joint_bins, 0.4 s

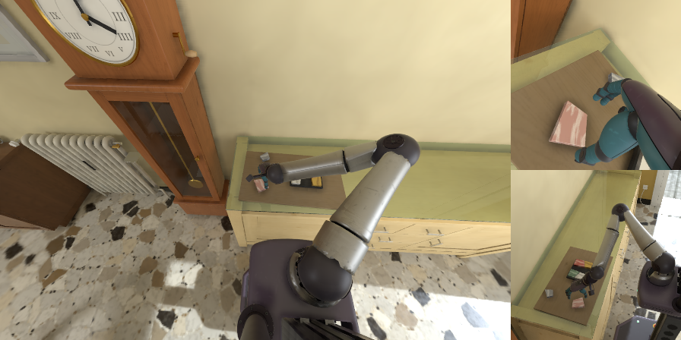R joints 36 69 62 122 47 -48 -87, 488 139 79, 1 -1 -100, 96 28 1, 82, tips 15 -2 125, 24 95 126, 6 95 126, -10 41 66, -22 39 59. Torso joints 847. Base. Camera 15 157 820, 58 3 -82, 5 -100 0

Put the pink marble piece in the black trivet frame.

125 129 126 127 126 132 123 219 128 128 128 128 128 128 128 128 128 128 128 128 128 128 128 128 128 128 128
